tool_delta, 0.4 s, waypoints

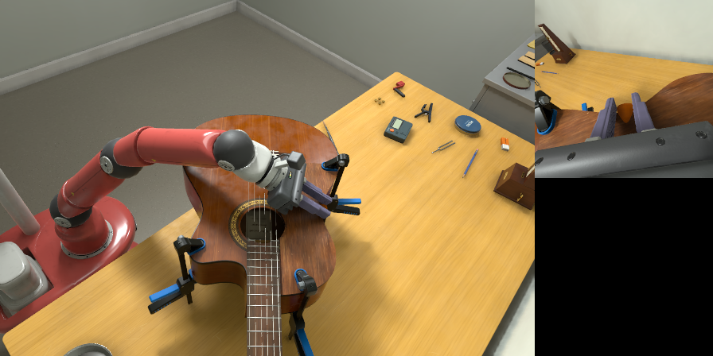R 171 604 449, 86 48 -18, -20 0 -98, 25. Camera 853, 7 76 65, 100 -9 0

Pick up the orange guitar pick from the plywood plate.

R495505478506500497499
